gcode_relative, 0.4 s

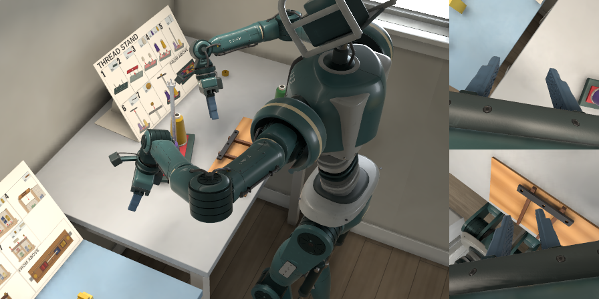R 421 -24 137, -45 32 -83, 58 -60 -55, 32. L 368 426 203, 30 17 -94, 51 -86 0, 67. Base. Camera -412 1210 1404, 39 -61 -69, -84 -55 1

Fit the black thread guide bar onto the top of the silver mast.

T1 G91 G1 X-12.6 Y-9.9 Z-16.5 A2.7 B-10.6 C11.9 S32.4
